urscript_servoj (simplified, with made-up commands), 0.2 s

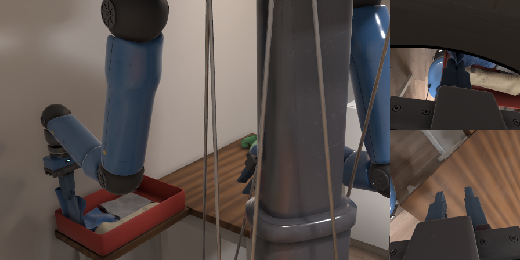R joints -13 -28 124 14 -63 -84, 365 -100 120, 48 33 -81, 86 -1 50, 31. L joints 23 13 94 0 -107 8, 477 386 134, 0 0 -100, 52 -85 0, 3. Torso joints 740. Base. Camera -727 346 702, 91 -25 -33, -29 -96 -5
right: servoj([-0.2260, -0.4847, 2.1585, 0.2472, -1.1008, -1.4720])
right: rq_move(171)
left: servoj([0.4081, 0.2287, 1.6401, 0.0035, -1.8726, 0.1389])
left: rq_move(248)
set_torso([0.740])
set_base([0.000, 0.000, 0.0000])

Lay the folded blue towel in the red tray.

right: servoj([-0.2237, -0.4837, 2.1554, 0.2496, -1.0992, -1.4755])
left: servoj([0.3671, 0.2295, 1.6307, -0.0424, -1.8635, 0.1667])
left: rq_move(255)
set_base([0.000, 0.000, 0.0001])
